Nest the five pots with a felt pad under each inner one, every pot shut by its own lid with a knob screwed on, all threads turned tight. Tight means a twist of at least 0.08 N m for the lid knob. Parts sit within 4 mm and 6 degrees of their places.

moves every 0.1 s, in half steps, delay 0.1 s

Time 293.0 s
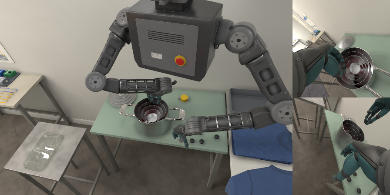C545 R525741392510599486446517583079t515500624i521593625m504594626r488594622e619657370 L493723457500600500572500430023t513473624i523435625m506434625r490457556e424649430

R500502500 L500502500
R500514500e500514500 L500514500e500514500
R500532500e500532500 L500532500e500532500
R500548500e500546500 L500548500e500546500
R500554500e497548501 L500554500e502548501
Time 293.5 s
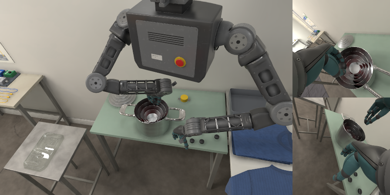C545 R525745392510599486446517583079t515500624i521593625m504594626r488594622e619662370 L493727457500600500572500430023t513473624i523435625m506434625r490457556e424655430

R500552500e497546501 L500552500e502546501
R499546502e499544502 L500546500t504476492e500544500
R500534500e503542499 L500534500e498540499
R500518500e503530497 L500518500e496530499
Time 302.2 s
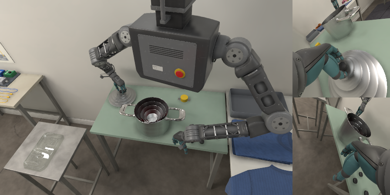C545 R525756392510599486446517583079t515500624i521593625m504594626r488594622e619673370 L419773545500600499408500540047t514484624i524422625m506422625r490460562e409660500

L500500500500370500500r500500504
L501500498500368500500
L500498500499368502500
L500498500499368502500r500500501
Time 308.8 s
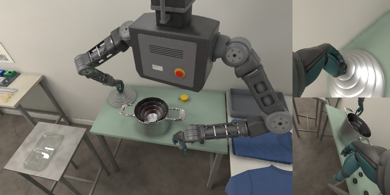C545 R524757392510599486446517583079t515500624i521593625m504594626r488594622e619673370 L419773546500600501444501417022t514473624i523436625m505435625r490457556e400654475

L498506493498632499500
L498508493499632497500
L497508495501632498500e543536589
L499506496500632500500t503465485i498519493r500499500e548534585
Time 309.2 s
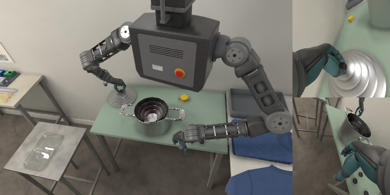C545 R524757392510599486446517583079t515500624i521593625m504594626r488594622e619673370 L419773545501600501400501491022t514473624i523436625m505435625r490457556e405658492

L499506496500632500500
L499506496500632500500
L499506496498632499500
L499504496498606499500t502481495i498509498m501509497
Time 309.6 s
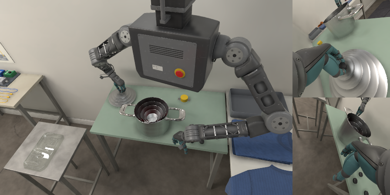C545 R524757392510599486446517583079t515500624i521593625m504594626r488594622e619673370 L418773545500600501431499572022t513473624i524437625m505435625r490457556e413661506

L501502496498558499500t501500500i500499500m500501500
Lt501502500i500497500m500498500
L499500496t500503500i500496500m499496500
L501498498499474502500t501508500i500489500m500490500r500501502
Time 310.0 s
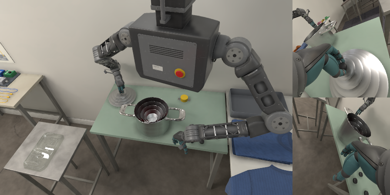C545 R525757392510599486446517583079t515500624i521593625m504594626r488594622e619673370 L418773545500600500462500592027t513476624i524435625m505434626r490457556e414661509

L501498498499426502500t502507500m501490500r500501505
L499500497499386502500t502504500m501494500r500501505
L499502497499372502500t501500500i500498500m501499500r500501505e463492438
L500502500500370500500r500501505
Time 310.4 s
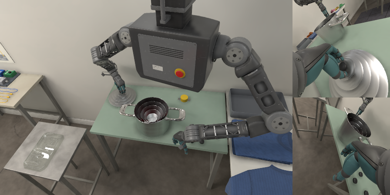C545 R525756392510599486446517583079t515500624i521593625m504594626r488594622e619673370 L419773545500600500420500560043t515482624i524425626m506424626r490458560e410660502

L502500501500368500500r500501504
L500500500500368500500r500501503
L500500500500368500500r500501502
L501500498500370500500
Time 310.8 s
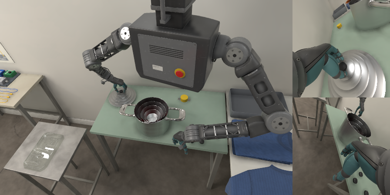C545 R525756392510599486446517583079t515500624i521593625m504594626r488594622e619673370 L419773545500600500403500474041t515481624i524425626m506425626r490459565e402655485

L500498500499370502500
L501498503499370502500
L501500503499368502500
L502500501502368501500e505512458
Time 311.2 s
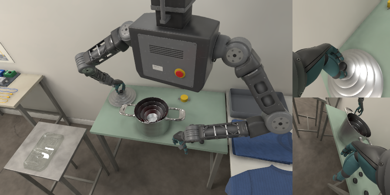C545 R525756392510599486446517583079t515500624i521593625m504594626r488594622e619673370 L419773545500600499459499409041t515481624i524425626m506425626r490460566e399652472

L503500499501368503500
L502500501499370502500
L502500501497370501500
L501500503499370502500e579600464
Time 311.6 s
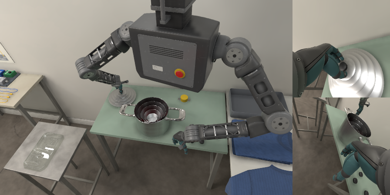C545 R525756392510599486446517583079t515500624i521593625m504594626r488594622e619673370 L418773545501600500547500411041t515481624i524425626m506425626r490460566e405661464

L504500501499370502500
L503500503499370502500e603602508
L501500503497370501500
L501500504497370501500
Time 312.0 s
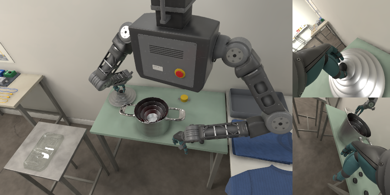C545 R525756392510599486446517583079t515500624i521593625m504594626r488594622e619673370 L419773545501600501598499481041t515481624i524425626m506425626r490460566e424681464

L501500503497370501500e602566568
L504500501497396501500
L502500501497444501500
hold
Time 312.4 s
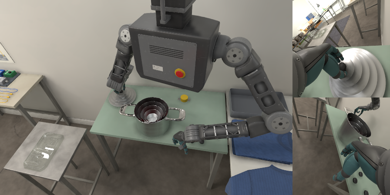C545 R525757392510599486446517583079t515500624i521593625m504594626r488594622e619673370 L419773545501600500583499556041t515481624i524425626m506425626r490460566e439690475

L501500498
hold
L501498503502492501500
L497500501501450503500
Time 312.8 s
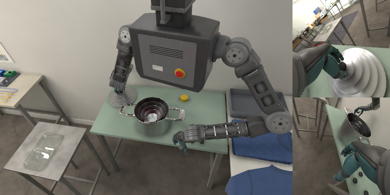C545 R525756392510599486446517583079t515500624i521593625m504594626r488594622e619673370 L419773545501600500581500558041t515481624i524425626m506425626r490460566e440690475

L496500501499412502500
L501500503498426499500
hold
hold
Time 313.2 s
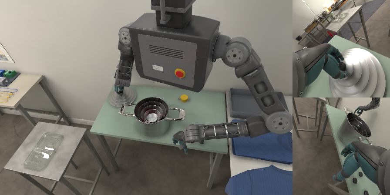C545 R525757392510599486446517583079t515500624i521593625m504594626r488594622e619673370 L419773545500600500549500587041t515481624i524425626m506425626r490460566e446692484

L500500500500500500500
Le494498500
L500500500
hold
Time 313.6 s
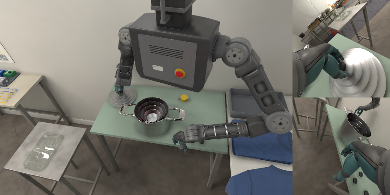C545 R525757392510599486446517583079t515500624i521593625m504594626r488594622e619673370 L419773545501600500548500588041t515481624i524425626m506425626r490460566e446692484

hold
L501500498
L502498494t500494500i500507500m500507500
Lt500488500i500513500m500513500
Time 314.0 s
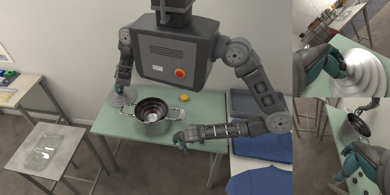C545 R525756392510599486446517583079t515500624i521593625m504594626r488594622e619673370 L419773544500600500548500588039t515480624i524426626m506426626r490460566e446692483

Lt500488500i499513500m500513500
L500500500t500489500i499506500m500506500
Lt501493498i499503499m500504498
Lt502479493i498509496m500509495r500500497
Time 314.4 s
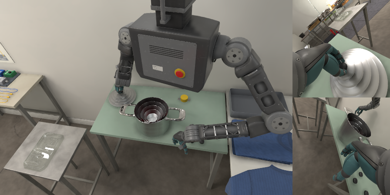C545 R525757392510599486446517583079t515500624i521593625m504594626r488594622e619673370 L419773544500600500548500588026t515475626i524434626m506434627r490460566e446692483

Lt504468487i498516494m499516492
Lt504466486i498517494m499517492r500500497
Lt504465486i497519494m500518492r500500497
Lt503466486r500500497
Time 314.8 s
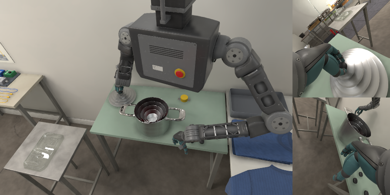C545 R525756392510599486446517583079t515500624i521593625m504594626r488594622e619673370 L420773544500600500548500588023t516472624i525435625m505435625r490460563e446692483

hold
L500504500i497519493m499518492r500500497
L500506500500508500500
L500506500502550501500
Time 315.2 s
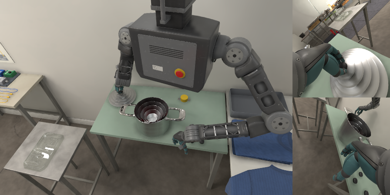C545 R525756392510599486446517583079t515500624i521593625m504594626r488594622e619673370 L420773544500600499550500587023t516473624i525435626m506435625r490460559e446692483

L500508500502596501500r500499498
L503508497501624498500e425470419
L503508497501632498500e409454423
L506508496501632498500m499517493r500499499e400438432
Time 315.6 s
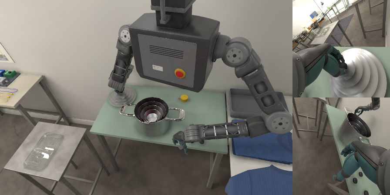C545 R525757392510599486446517583079t515500624i521593625m504594626r488594622e619673370 L419773545500600500595500531023t516473624i524436625m506435625r490459557e433687469

L506508496501632498500e398426446
L506508494499632497500e395414466
L506508494499632497500t502465485r500499499e399404487
L505508491499630497500e408400511
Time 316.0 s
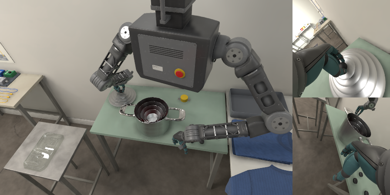C545 R524757392510599486446517583079t515500624i521593625m504594626r488594622e619673370 L419773545499600500583501444022t516473624i524436625m505435625r490458556e413671462

L505508491501630496500e422402527
L505508491499632496500
L505508491499632497500
L505508491499632497500
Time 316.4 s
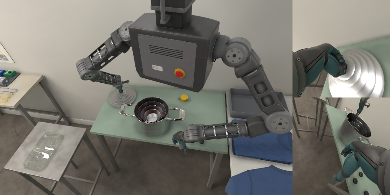C545 R524757392510599486446517583079t515500624i521593625m504594626r488594622e619673370 L419773545499600501509501400022t515473624i524436625m505435625r490457556e400654468

L503508490499632497500
L501508490499632497500
L501508492499632497500
L501508492499632497500
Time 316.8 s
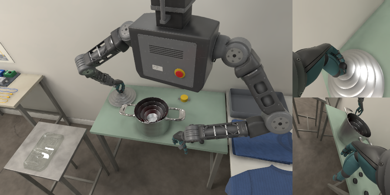C545 R524757392510599486446517583079t515500624i521593625m504594626r488594622e619673370 L419774545500600501427501431022t515473624i524436625m505435625r490457556e400654476

L501508492498632499500e528530589
L501508492500632500500
L501508492500632500500
L500508494498632499500
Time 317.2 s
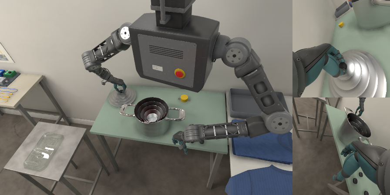C545 R524757392510599486446517583079t515500624i521593625m504594626r488594622e619673370 L419773545500600502401500514022t514473624i524436625m505435625r490457556e406659494

L500508494498630499500
L500508494498630499500
L499506496498624499500t502473491i498513496m501512496
L499504496498582499500t500490498i499505499m500504499
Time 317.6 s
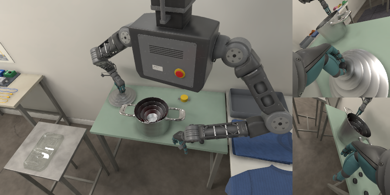C545 R525757392510599486446517583079t515500624i521593625m504594626r488594622e619673370 L419773545501600501447500585022t514473624i524436625m505435625r490457556e414662507

L500502494499536502500t500501500i500499500m500499500
L500502494499508502500t500503500i500497500m499497500
L499500496500494500500t500504500i500495500m500495500
L501500498500450500500t501508500i500490500m500490500r500502504
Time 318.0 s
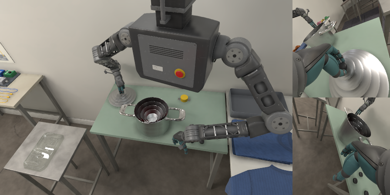C545 R525756392510599486446517583079t515500624i521593625m504594626r488594622e619673370 L419773545500600500460500592029t514477624i525433626m505432625r490457556e414661508

L501500498499404502500t501506500i499492500m501493500r500501505
L499502497497376501500t501503500i499495500r500501505e472498445
L501500498498370499500r500501506
L501500498500370500500m501500500r500501505
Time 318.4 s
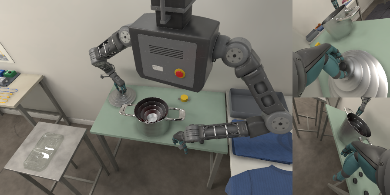C545 R525756392510599486446517583079t515500624i521593625m504594626r488594622e619673370 L419774544500600500408500540042t515482624i524425626m506425625r490459562e409660499

L502500501499370502500r500501504
L502500501499368502500
L503500499500368500500r500500501e469478400
L501498498502370501500
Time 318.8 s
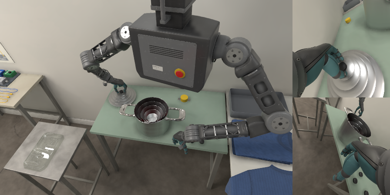C545 R525757392510599486446517583079t515500624i521593625m504594626r488594622e619673370 L419774544500600499412499453041t515482624i524425626m506425625r490460565e401655482

L502498501502370501500
L501498503499370502500
L501500503499368502500
L502500501499370502500
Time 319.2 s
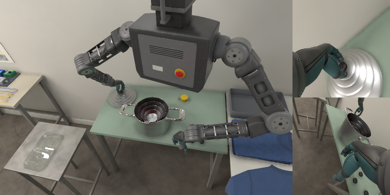C545 R525756392510599486446517583079t515500624i521593625m504594626r488594622e619673370 L419773545500600500481500402041t515482624i524425626m506425625r490460566e399652471

L504500499499370502500e527544460
L504500499499370502500e547570458
L504500501499370502500e567590461
L504502501499370502500e584602474
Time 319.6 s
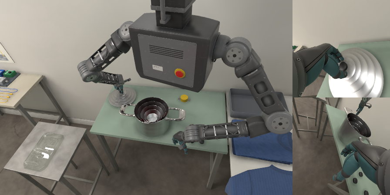C545 R525756392510599486446517583079t515500624i521593625m504594626r488594622e619673370 L419774544501600500565500424041t515482624i524425626m506425625r490460566e407664463

L503500503499370502500
L503500503499370502500e604598516
L503500503499370502500
L501500503499370502500
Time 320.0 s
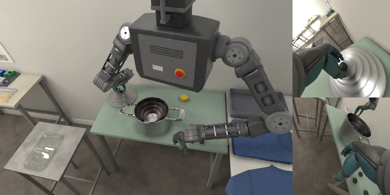C545 R525756392510599486446517583079t515500624i521593625m504594626r488594622e619673370 L419774544501600501600499504041t515482624i524425626m506425625r490460566e426683465

L503500503497378501500e592556567
L504500501497420501500
hold
hold
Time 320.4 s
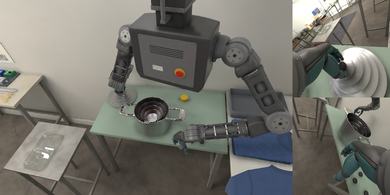C545 R525756392510599486446517583079t515500624i521593625m504594626r488594622e619673370 L420774544500600500582500558041t515482624i524425626m506425625r490460566e439690474

L500500500500500500500
hold
hold
hold
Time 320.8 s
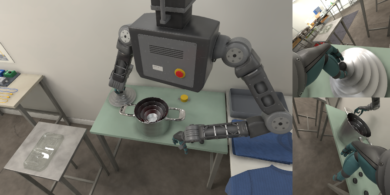C545 R525756392510599486446517583079t515500624i521593625m504594626r488594622e619673370 L420774544500600500581500558041t515482624i524425626m506425625r490460566e439690474

L497500501500450500500
L497500501499408502500
L503500503500422500500
L503500499
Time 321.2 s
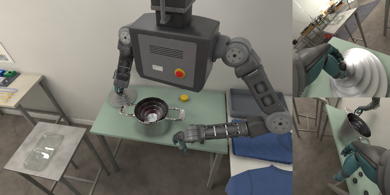C545 R525757392510599486446517583079t515500624i521593625m504594626r488594622e619673370 L420774545500600501551499586041t515482624i524425626m506425625r490460566e446692482

hold
hold
L501500503500500500500
L500500500
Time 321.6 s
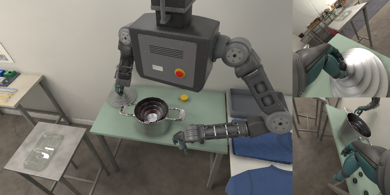C545 R525757392510599486446517583079t515500624i521593625m504594626r488594622e619673370 L420774544500600500549500587041t515482624i524425626m506425625r490460566e446692483

hold
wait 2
L501498498t500488500i500512500m500512500
hold
Lt500488500i500513500m500512500
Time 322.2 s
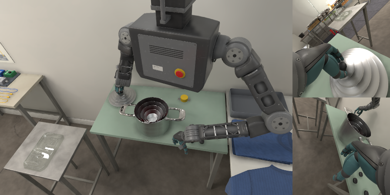C545 R525756392510599486446517583079t515500624i521593625m504594626r488594622e619673370 L420774544500600500549500587038t515480625i524427626m506427625r490460566e446692483

Lt500499499i500502499m500501499
Lt501485496i499506498m499506497r500500499
Lt503472490i498512495m499512494r500500497
Lt504464485i497517494m499517492
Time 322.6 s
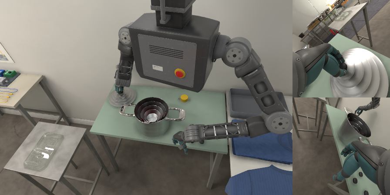C545 R525757392510599486446517583079t515500624i521593625m504594626r488594622e619673370 L420773544500600500549500587025t515474625i524435626m506434625r490460565e446692482

Lr500500497
Lt503466486i497517494m500518492r500500497
hold
Lt502474490i498514495m500515494r500500497
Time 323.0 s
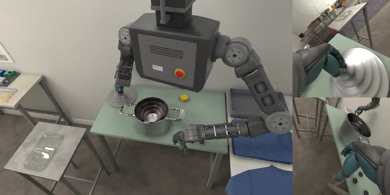C545 R525756392510599486446517583079t515500624i521593625m504594626r488594622e619673370 L420773544500600500549500587023t516472624i524435625m506434625r490459561e446692482

Lt501476492i498512496m499513495r500499497
L500502500
L500504500r500499497
L500506500500526500500
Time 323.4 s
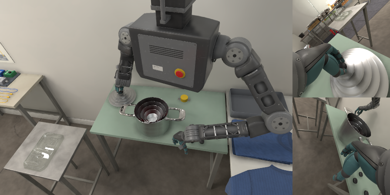C545 R525756392510599486446517583079t515500624i521593625m504594626r488594622e619673370 L420774544500600500549500587023t515473624i524436625m506434625r490459558e446692482

L502506501500574500500t502474491i498513496m500514495r500499498e460488456
L503508499500614500500t503470489i498515496m500516494
L503506497500630500500t503467487i498516495m500517493r500499499
L504506495501630498500t503465486m499518493e406448426
